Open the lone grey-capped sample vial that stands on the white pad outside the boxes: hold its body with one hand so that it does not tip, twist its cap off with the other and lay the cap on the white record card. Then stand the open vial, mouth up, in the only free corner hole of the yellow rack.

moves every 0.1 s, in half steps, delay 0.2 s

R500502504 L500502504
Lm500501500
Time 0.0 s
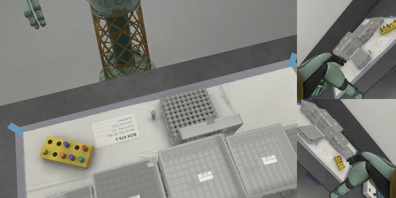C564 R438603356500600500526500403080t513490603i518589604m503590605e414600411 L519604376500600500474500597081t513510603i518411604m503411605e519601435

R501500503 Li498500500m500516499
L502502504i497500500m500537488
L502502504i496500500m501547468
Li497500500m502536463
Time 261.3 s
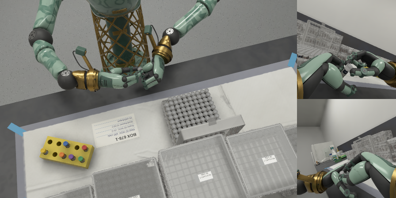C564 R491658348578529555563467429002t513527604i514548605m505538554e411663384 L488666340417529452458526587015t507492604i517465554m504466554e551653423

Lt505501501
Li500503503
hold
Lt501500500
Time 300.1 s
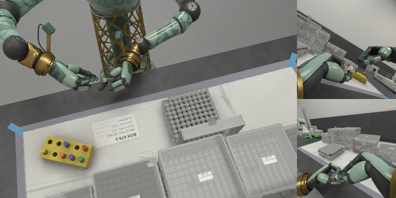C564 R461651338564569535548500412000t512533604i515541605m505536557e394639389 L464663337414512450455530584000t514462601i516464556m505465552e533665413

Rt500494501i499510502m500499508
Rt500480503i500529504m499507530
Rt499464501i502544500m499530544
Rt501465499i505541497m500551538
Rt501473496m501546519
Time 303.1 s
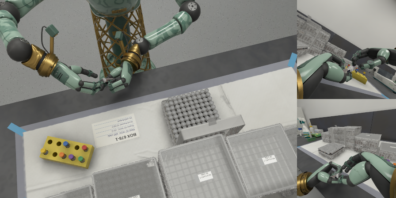C564 R462654339564569535548500412017t513525604i520555605m505555605e394640389 L464663337414512450455530584000t514462601i516464556m505465552e533665413

R506508506
hold
hold
hold
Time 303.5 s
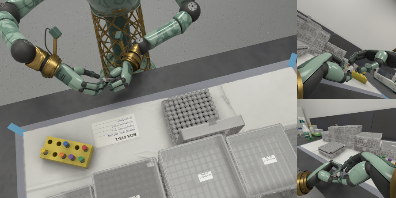C564 R463656339564569535548500412019t513524604i520555605m505555605e394641389 L464663337414512450455530584000t514462601i516464556m505465552e533665413

R505502508
R507506509
R507506509
R507506509
R507504509
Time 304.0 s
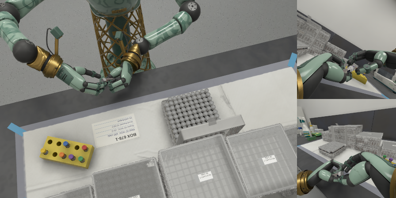C564 R464657340564569535548500412019t513524604i520555605m505555605e393641389 L464663337414512450455530584000t514462601i516464556m505465552e533665413

R506504506
hold
hold
hold
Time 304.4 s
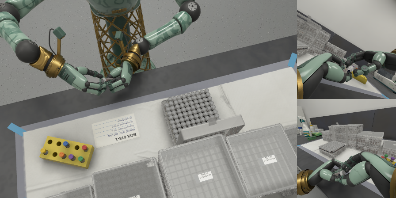C564 R465658341564569535548500412019t513524604i520555605m505555605e393642389 L464663337414512450455530584000t514462601i516464556m505465552e533665413

Rt500505500i500496500m500495500
hold
Rt500505500m500494500
Rt500504500i500496500m500494500
Rt500499500m500494500
Rt500499500i500496501m500494500
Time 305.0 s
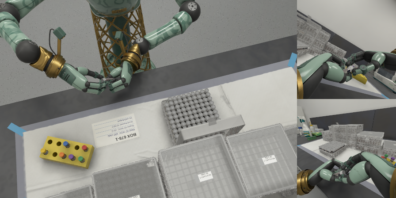C564 R465658341564569535548500412011t513528605i520552605m505551606e393642389 L464663337414512450455530584000t514462601i516465555m506465552e533665413

Ri500496500m500500499
Ri499495500
Rt500504499i499498499m500496498
Rt500508498i499496498m499493498
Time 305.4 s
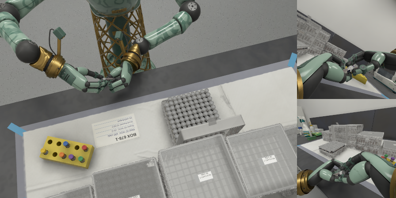C564 R465658340564569535548500412008t513527605i521548606m506546606e393642389 L464663337414512450455530584000t514462601i516465555m506466552e533665413

hold
Rt501508498i499495498
Rt501509497
Rt501510497i498494498m500495498
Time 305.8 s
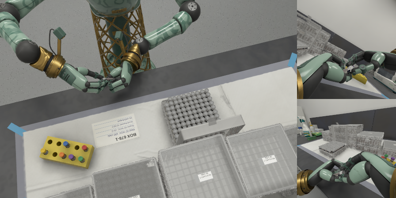C564 R465658340564569535548500412005t513528605i520548605m505545605e393642389 L464663337414512450455530584000t514462601i516465555m506466552e533665413

hold
hold
Rt501513495i498492497m500493496
Rt501516494i498490496m500492495
hold
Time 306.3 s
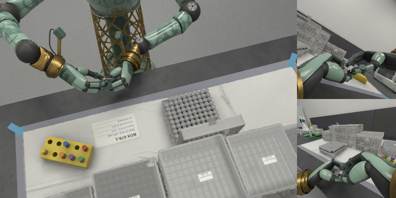C564 R465658341564569535548500412004t513529604i520548605m505544606e393642389 L464663337414512450455530584000t514462601i516465555m506466552e533665413

Rt501516494m499492496
Rm499493497
hold
R501498505499500502500
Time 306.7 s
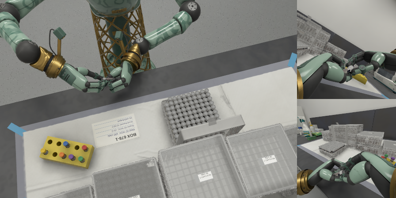C564 R465658341564569535548500412002t512530604i520548605m506543604e393642389 L464663337414512450455530584000t514462601i516465555m505466552e533665413

R503496507496500507500
R505494508493500512500t503516494i498489496
R507492509490500517500t504518493m499493496
R509490508487502522500t504520492i497487495m499492496
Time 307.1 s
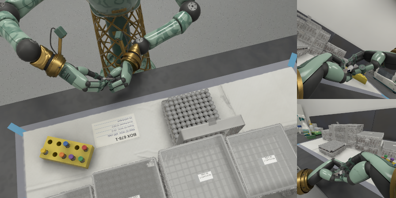C564 R465658341561572533548500412002t511530604i520548605m506542605e393641389 L464663337414512450455530584000t514462601i516465555m505466552e533665413

R509490508487502525500t505522491i496486494m498491495
R509490508488500523500m498493496
R506494506492500514500t505522490i496483493m499497499
hold
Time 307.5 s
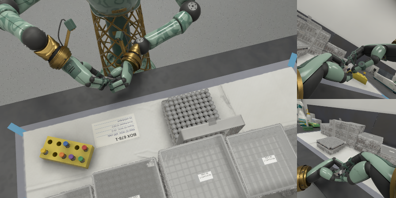C564 R466656341549583526547500412000t511532604i520549606m504537602e395636389 L465663337414512450455530584000t515462601i515465555m505466552e533665413

Rt506522490i499481492m501500500
Ri502479491m501501501
L500498504
R506498506496500507500t503522490i496482492
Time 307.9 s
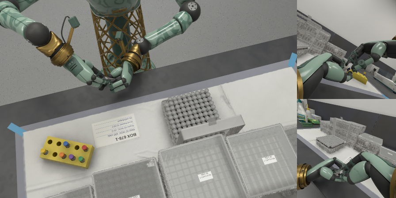C564 R466656341545586524547500412000t513532604i518550606m504535602e396634389 L465663336414512450455530584000t516462601i515465555m505466552e533665413

R509496508493500515500i495488495m499496497
R511494509490500520500
R514494508487500522500t502520491m499496498e526486495 Li502505501m499500502
R512496507486500524500i498495498 Li502505500m498499504
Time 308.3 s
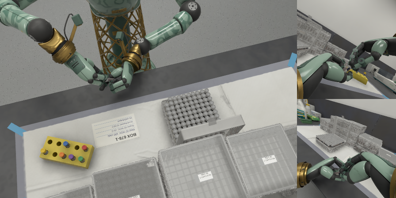C564 R466656342539590521547500412000t514535603i520539603m505535601e398632389 L465663336414512450455530584000t516462601i515464555m505466552e533665413

R509498508489500522500t501513494i498494498m500500501 Li502506498m498500505
R506500506495500513500t501508497i498494498m501503502 Li503507498m498501505
R502500504497500505500t501509496i497493497m500502501 Lm499503503
Rt502511495 Lm501505500
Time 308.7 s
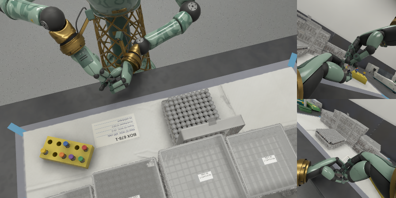C564 R468655343524596513547500412000t513541601i521542604m504532600e402628389 L464663337414512450455530584000t513462601i518464556m504464555e533665413

Ri497492497m500501501
Rt502512494i497491496m500500501
Rt503512494m500499500 Li496504500m502503495
R501494503 Li496505499m503503494
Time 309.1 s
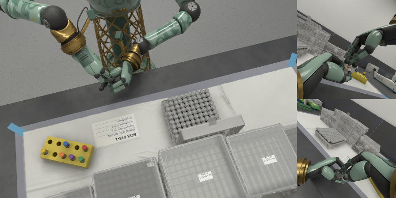C564 R468655342523597512547500412000t513542601i520541605m504533600e403627389 L464663337414512450455530584000t513462601i520465556m504464557e533665413

R498486503t502505498i498495498m500503502 Li496506498m504503494
R495484501502500497500t500496501i500500501m500506504 Li495505498m503505496
R492488498505500491500t499493502i500501501m500508505 Li496506498m501506497
R487496495509500482500t499494501 Li498506498m499506498
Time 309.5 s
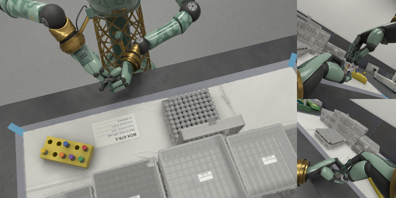C564 R468653342523597512547500412000t513542601i520541605m504532600e403627389 L464663337414512450455530584000t512462601i517465556m506464552e533665413

R483504494513500475500i500499499
R479508492516500470500
R479508492517500468500
R479508492516500470500
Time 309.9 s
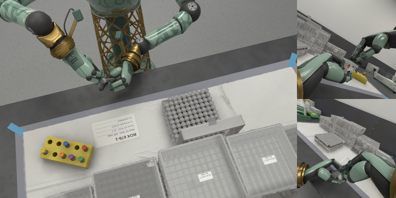C564 R465652341537591520547500412000t513539602i521542606m504532600e400629389 L464663337414512450455530584000t513463601i515465556m505465551e533665413

R482508491515500472500t498496500i500501500
R485506493513500475500
R488506497511500481500i501502501
R493504500507500488500t497496501
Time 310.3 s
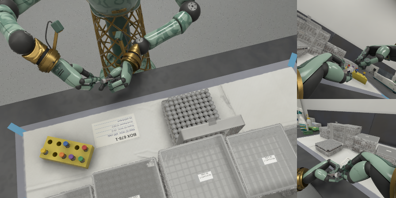C564 R461654338557577530547500412000t514538601i521542605m504532600e395636389 L464663337414512450455530584000t513463601i515465556m505466551e533665413

hold
hold
hold
Rt497497500m499506503
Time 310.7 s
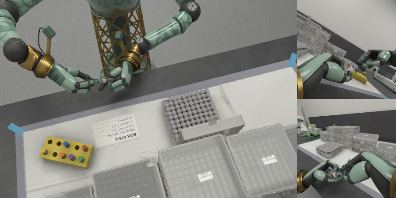C564 R459654337562571533547500412000t513537601i522543606m504535602e394639389 L464663337414512450455530584000t514463601i515465556m505466551e533665413

hold
R502500504
Rt498497501i499500500
Rt498497501
R501500505
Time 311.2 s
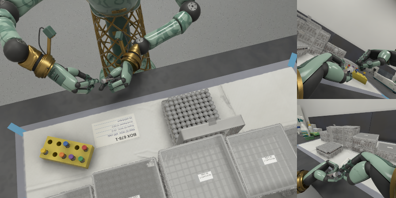C564 R460654337562571533547500412000t513536601i522543606m504538603e394639389 L464663337414512450455530584000t514463601i515465556m505466551e533665413

Ri500499500
Rt499500500i500501500
Rt498494502i501509502m500497497
Rt498482504i500524503m500491486
Rt496466503i495537500m501491470
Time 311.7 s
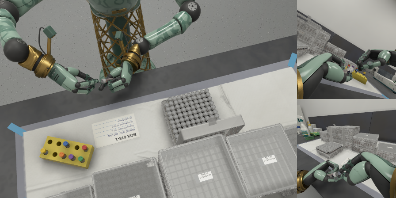C564 R460654338562571533547500412000t512535601i521543606m503540605e394639389 L464663337414512450455530584000t514463601i515465556m505466551e533665413

Rt499463500i495535497m500498464
Rt501472498i494524496
Rt502485498i495512497m501504489
Rt502491498
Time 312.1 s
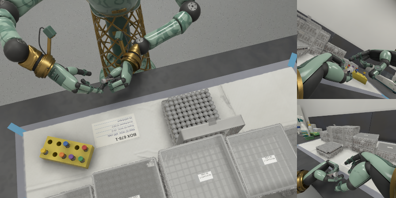C564 R460654338562571533547500412043t510501605i517581606m504532570e394639389 L464663337414512450455530584000t514463601i515465556m505466551e533665413

Rt501496499i498502499m501502498
hold
hold
hold
Rt501500500
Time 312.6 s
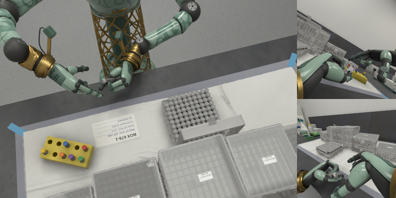C564 R460654338562571533547500412061t512489603i513589604m505536563e394639389 L464663337414512450455530584000t514463601i515465556m505466551e533665413

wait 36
Rt500504501i500496501
Rt500516502i500485502
Rt500517501i500484501
Rt500514500i500487500
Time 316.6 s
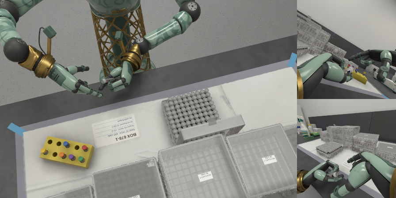C564 R460654338562571533547500412053t513494604i513583605m505536563e394639389 L464663337414512450455530584000t514463602i515465556m505466551e533665413

Rt500511500i500489500
Rt500514500i500488500
Rt500515500i500488500
Ri500488500
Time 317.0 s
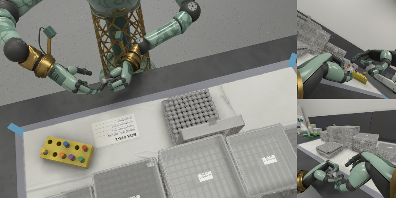C564 R460654338562571533547500412030t513509604i513568605m505536563e394639389 L464663337414512450455530584000t514463602i515465556m505466551e533665413

Rt500505500i500495500
Rt500502500i500495500
Ri500499500
Rt500503499i500494499m500500499
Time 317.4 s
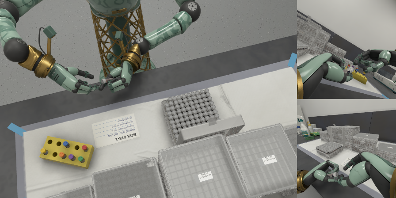C564 R460654338562571533547500412012t513522605i513556606m505536563e394639389 L464663337414512450455530584000t514463602i515465556m505466551e533665413

Rt500501500i500499500
R504502505505502499500t500505499i500494499
R506504506512502496500t500499500i500501500
R507506504517504494500t500500501
R507508504521506492500t500499501
